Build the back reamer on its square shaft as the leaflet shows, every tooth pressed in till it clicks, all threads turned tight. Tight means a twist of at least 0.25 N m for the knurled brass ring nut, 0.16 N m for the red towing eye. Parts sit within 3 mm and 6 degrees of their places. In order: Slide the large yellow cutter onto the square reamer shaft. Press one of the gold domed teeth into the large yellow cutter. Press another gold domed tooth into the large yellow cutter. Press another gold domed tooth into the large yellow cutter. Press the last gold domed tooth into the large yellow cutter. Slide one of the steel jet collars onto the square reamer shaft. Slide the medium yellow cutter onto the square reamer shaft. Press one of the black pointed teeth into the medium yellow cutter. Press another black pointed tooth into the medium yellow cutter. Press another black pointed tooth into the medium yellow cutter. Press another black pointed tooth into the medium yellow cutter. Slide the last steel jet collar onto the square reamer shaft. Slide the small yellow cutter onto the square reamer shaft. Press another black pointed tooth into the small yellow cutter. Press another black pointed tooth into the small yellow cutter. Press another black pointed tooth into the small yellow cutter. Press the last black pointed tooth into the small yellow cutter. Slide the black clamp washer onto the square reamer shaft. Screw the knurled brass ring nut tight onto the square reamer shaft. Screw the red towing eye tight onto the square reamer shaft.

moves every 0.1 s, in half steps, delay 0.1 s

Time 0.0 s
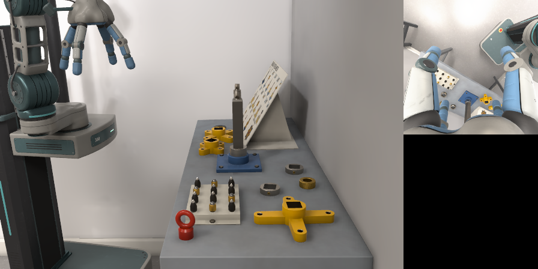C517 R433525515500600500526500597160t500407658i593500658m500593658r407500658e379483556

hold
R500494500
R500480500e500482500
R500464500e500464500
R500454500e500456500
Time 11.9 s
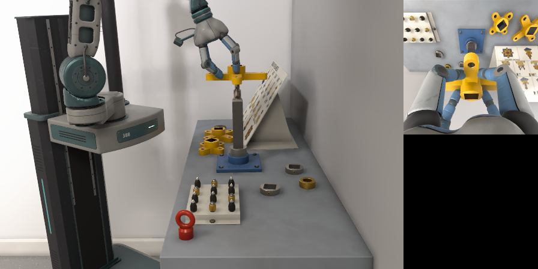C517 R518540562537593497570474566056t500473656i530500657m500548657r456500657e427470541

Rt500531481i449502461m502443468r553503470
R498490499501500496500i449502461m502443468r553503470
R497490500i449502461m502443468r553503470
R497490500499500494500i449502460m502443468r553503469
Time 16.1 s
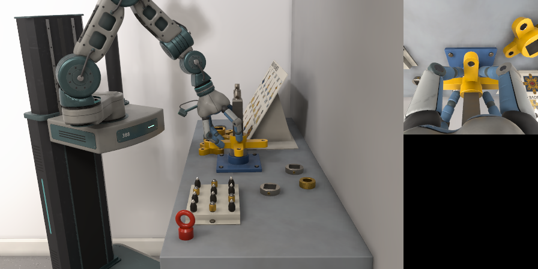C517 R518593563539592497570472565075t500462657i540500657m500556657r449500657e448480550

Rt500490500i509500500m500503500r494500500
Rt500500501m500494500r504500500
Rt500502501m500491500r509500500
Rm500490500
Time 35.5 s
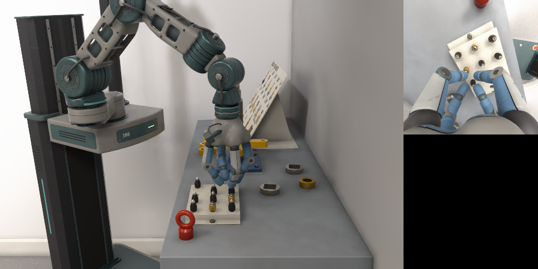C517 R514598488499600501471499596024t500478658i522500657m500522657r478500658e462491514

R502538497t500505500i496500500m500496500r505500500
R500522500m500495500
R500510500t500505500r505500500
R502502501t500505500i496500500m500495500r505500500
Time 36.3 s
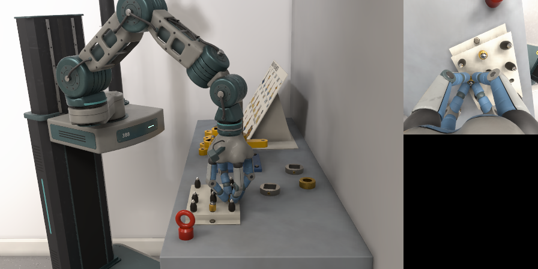C517 R515606486500600500469500595013t500484658i517500658m500517658r483500659e466495512

Rt500523487i470500480m500468479r533500479
R500498500t500519489i475500484m500473483r527500483
R500486500
R500470503
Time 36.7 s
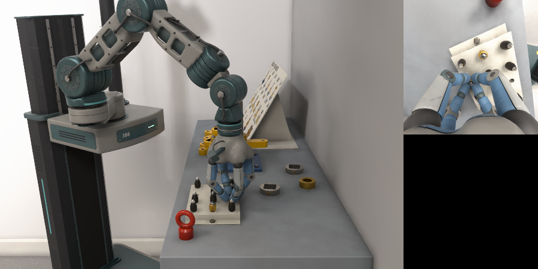C517 R515606486500600500469500595010t500486657i515500657m500515657r485500657e466495512

R511456513
R526452529
R546454553
R558460574
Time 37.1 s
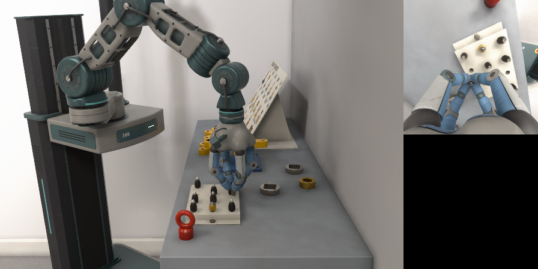C517 R518598489500600500469500595010t500486657i515500656m500515657r485500657e465491514

R563466587500496500500
R562470592500492500500
R555474594500488500500
R552476599500486500500e524502545
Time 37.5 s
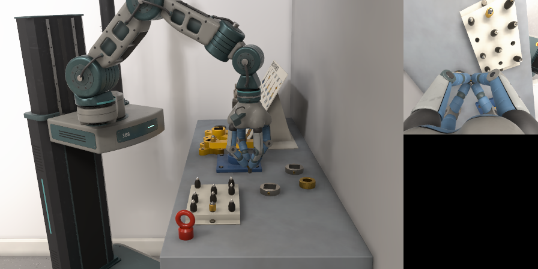C517 R531590506500600500466500594010t500486657i515500656m500515657r485500657e471488524

R547480603500484500500
R541482604500482500500
R537484606500480500500
R530484608502478501500
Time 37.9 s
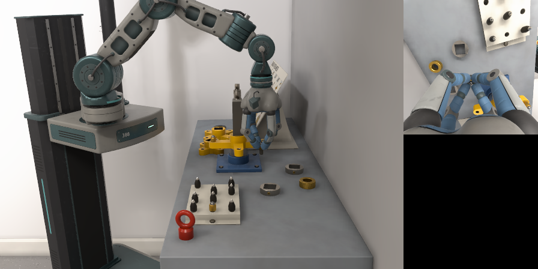C517 R541586528500600500455500589010t500486657i515500656m500515657r485500657e476488534

R522486607502478501500
R514490604501478498500
R507498589501480498500
R501502567500484500500
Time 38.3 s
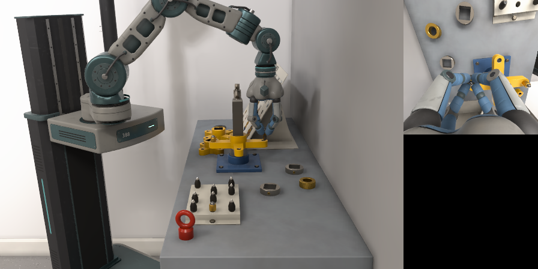C517 R546583551500600500441500581010t500486657i515500656m500515657r485500657e481487544

R497510538500490500500
R498516513
R499514502
R500506500
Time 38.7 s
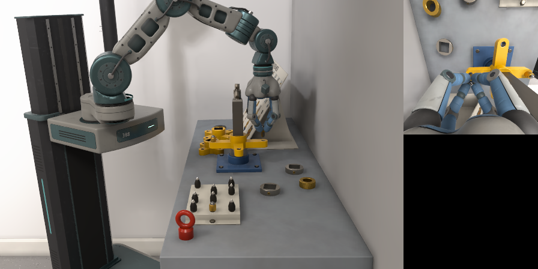C517 R546585561500600500435500576010t500486657i515500656m500515657r485500657e482488549

hold
hold
hold
R500504500
R499510502
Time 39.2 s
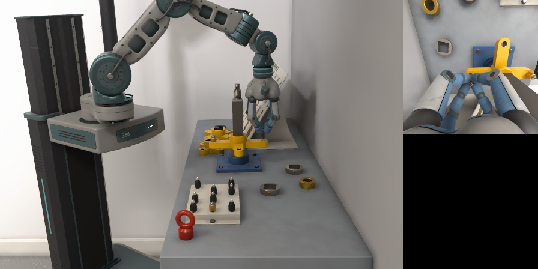C517 R546586561500600500435500576010t500486657i515500656m500515657r485500657e483488549

R499518502
R500522500
R500524500
R500526500t500517490m499473483
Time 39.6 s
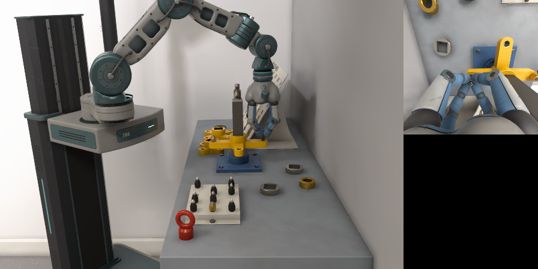C517 R546589561500600500435500576010t500486657i515500656m500515657r485500657e484489549

R499522502t500519489i474501483m499472482r528501482
R497520500t500521487i471501480m499469479r531501479
R497522500t500523485i468500477m499466476r534500475
R497524500t500524484i467500475m500464474r536500473
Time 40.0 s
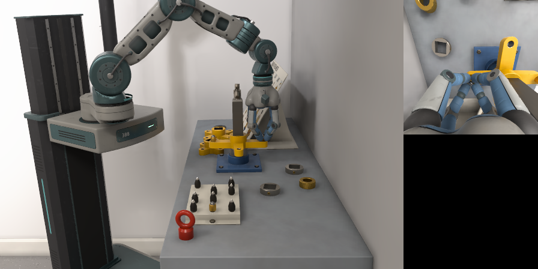C517 R546592561501600500435501576010t500486657i514500656m500515657r486500657e485490549

R499524502i467500476
hold
R497524500
hold
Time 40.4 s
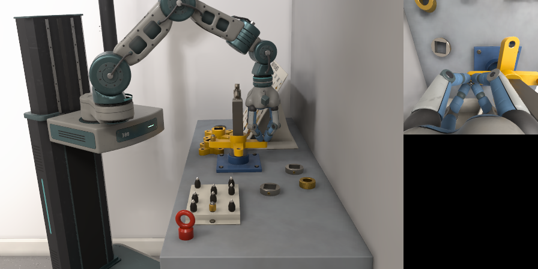C517 R546592561501600500435500576009t500486657i514500656m500515656r486500657e485491549

R497524500500498503500
hold
R497524500499500502500
hold
hold
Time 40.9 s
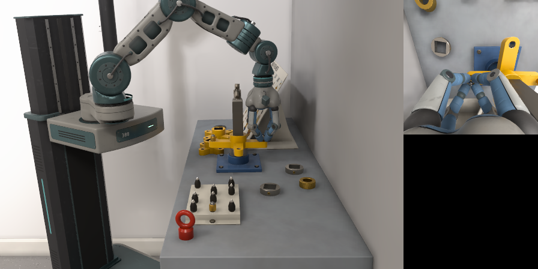C517 R546592561501600500435500576009t500486657i514500656m500515656r486500657e485491549

hold
R497512500t500522486i470500479m500468478r533500477
R497502500t500510495i485500492m500484492r516500492
R497500500t500499500i501500500m500501500r499500500
Rt500497500i503500500m500502500r497500500
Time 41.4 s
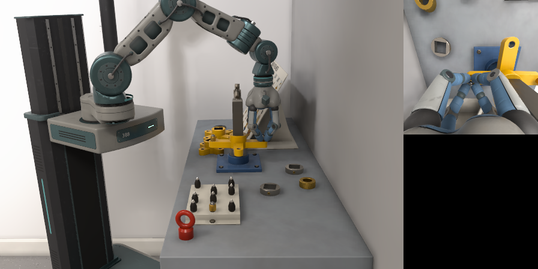C517 R546592561500600500435500576010t500486657i514500656m500515657r485500657e485491549

Rt500496500i504500500m500504500r496500500
Rt500495500i506500500m500505500r495500500
Rt500494500m500507500r495500499
Rt500497500i504500501m500508501r497500500
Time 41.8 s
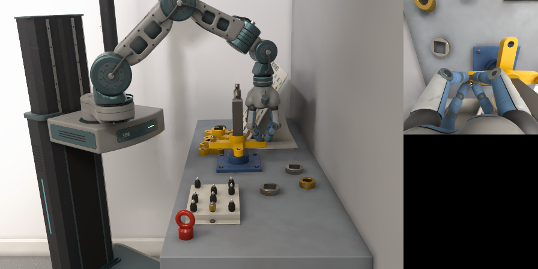C517 R546592561500600500435500576017t500481657i519500656m500517656r481500658e485490549

R500490500m500507501
R500472500i503500501
R501462488500510500500i501500501m500500501
R501462471500526500500m500497500
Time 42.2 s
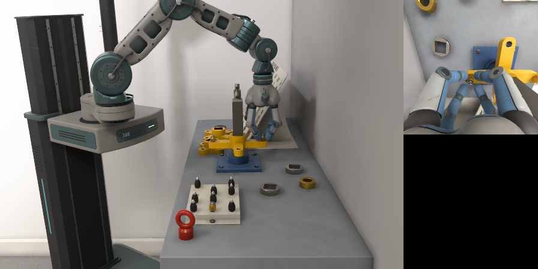C517 R546589561500600500435500576028t500478657i522500657m500525657r478500657e484489549

R498470452500536500500i499500500
R493476438500538500500
R484484427500540500500m500499500
R475492415500540500500
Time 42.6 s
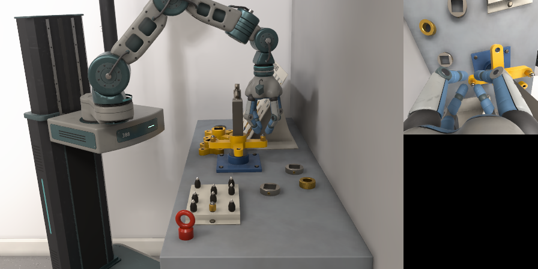C517 R545583552500600500454500589025t500478657i522500657m500523657r478500657e481486545

R468498408500538500500
R461502403500538500500
R454510400499536502500
R449512399499536502500
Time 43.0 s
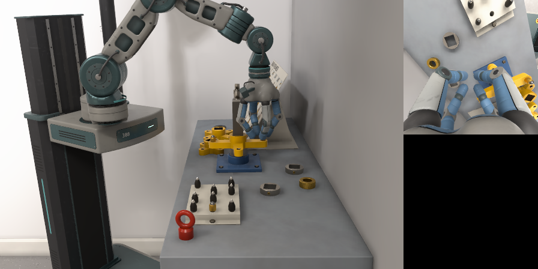C517 R539582533500600500482500598025t500478657i522500657m500522657r478500657e474484536

R448516401500534500500e464506454
R445520401500532500500
R441524403500530500500
R442526406500528500500
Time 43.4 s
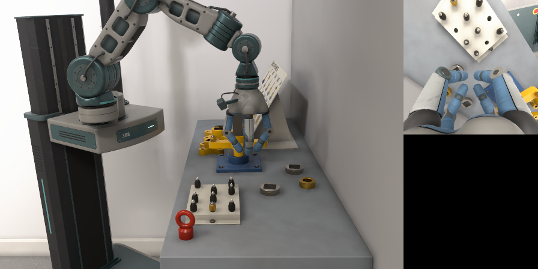C517 R527585511500600500507500600025t500478657i522500657m500522657r478500657e466485526

R441528408500528500500
R438530408500528500500
R440534412500528500500
R442538416498526499500
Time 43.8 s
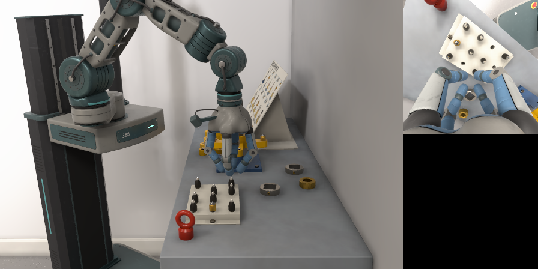C517 R514591491500600501528499596025t500478657i522500657m500522657r478500657e460486517

R450542432497522500500
R464542454499514502500
R482542474500508500500
R493540490i499500500m500499500r501500500
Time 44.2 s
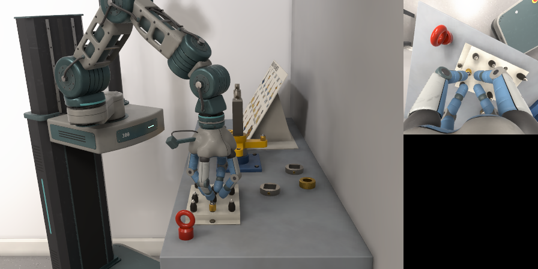C517 R504600476500600500543500590025t500478657i522500657m500522657r478500657e458490508

R498528499t500504500i495500500m500495500r505500500
R502512501
R502504501t500504500i495500500m500495500r505500500
Rt500504500i495500500m500495500r505500500
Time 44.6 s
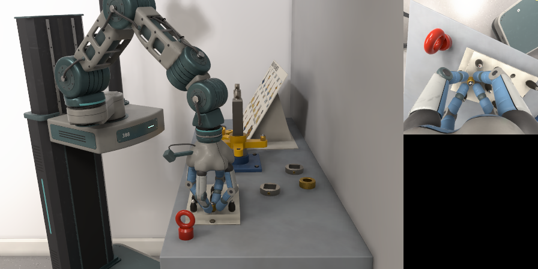C517 R503606475500600500545500590019t500481657i519500657m500519657r481500658e459493506

Rt500504500i495500500m500495500r505500500
Rt500502500i500500499m500501500r501500500
Rt500509495i485500491m500485491r515500491
Rt500517489i472500481m500472481r529500481
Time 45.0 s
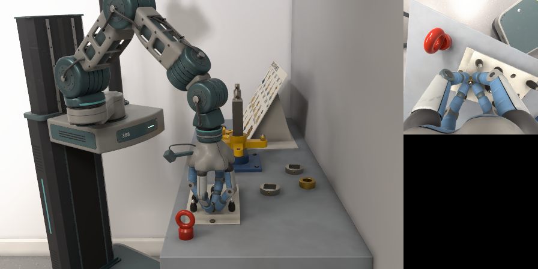C517 R503606475500600500545500590014t500484658i517500658m500517658r484500659e459493506

Rt500523485i464500474m500464474r536500473
R499490502
R500476500
R505464506
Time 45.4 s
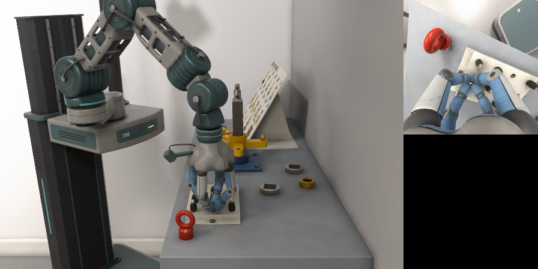C517 R503606475500600500544500590010t500486656i515500656m500515656r486500657e459492507

R514458518
R526456539500486500500
R535456560500464500500e501482536
R537460579499448502500e503482544
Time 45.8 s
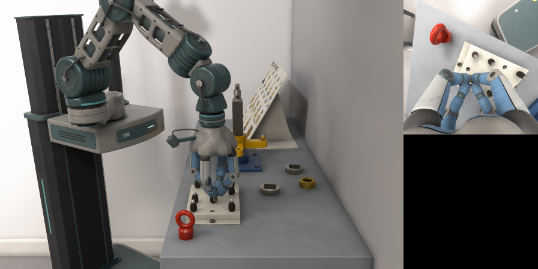C517 R506597479501600500541500591010t500486656i515500656m500514656r486500657e458488511

R536464587499442502500e503482547
R534470593500442500500
R533474595502442501500
R529476597502444501500
